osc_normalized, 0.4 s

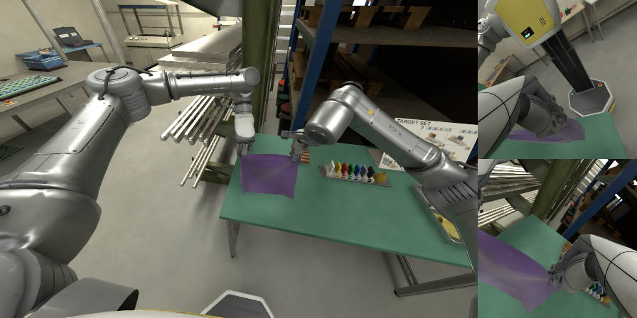R 589 -111 326, 0 -1 -100, 100 -2 0, 0, tips 17 44 135, 27 53 135, 4 52 136, -11 46 60. L 583 89 318, 0 0 -100, 95 33 0, 0, tips 17 -41 134, 24 -50 134, 8 -51 135, -11 -47 60. Base. Head 10 44. Camera 137 18 728, 70 12 -70, 18 -98 0

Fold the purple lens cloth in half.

[0.000, -0.006, -0.001, 0.000, 0.000, 0.000, 0.99, 0.000, 0.000, 0.000, 0.000, 0.000, 0.000, 0.000, 0.000, 0.000, 0.000, 0.000, 0.000, -0.001, -0.008, -0.006, 0.000, 0.000, 0.000, 1.00, 0.000, 0.000, 0.000, 0.000, 0.000, 0.000, 0.000, 0.000, 0.000, 0.000, 0.000, 0.000, 0.038, -0.267, -0.004, 0.000, 0.000]
